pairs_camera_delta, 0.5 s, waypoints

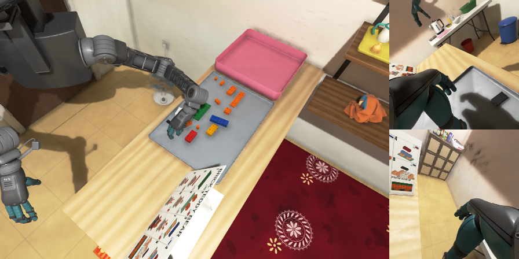R -511 225 742, -5 55 83, 21 82 -53, 96, tips 15 -12 123, 21 106 124, 4 106 125, -13 107 122. L -83 6 1130, -6 54 84, 71 -57 42, 67, tips 15 -6 125, 23 -88 126, 6 -88 125, -10 -40 66. Base. Camera 1781, 5 -55 -83

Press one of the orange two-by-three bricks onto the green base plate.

R: position x=+0 y=+0 z=+0 | L: position x=+21 y=-38 z=+15 rotation rx=-0.3 ry=+2.5 rz=+3.7 grip=+1 thumb thumb_x=+0 thumb_y=+0 thumb_z=+0 index index_x=+0 index_y=+0 index_z=+0 middle middle_x=+0 middle_y=+0 middle_z=+0 ring ring_x=+0 ring_y=+0 ring_z=-1 | base forward=+0 left=+0 turn_left=+0.0
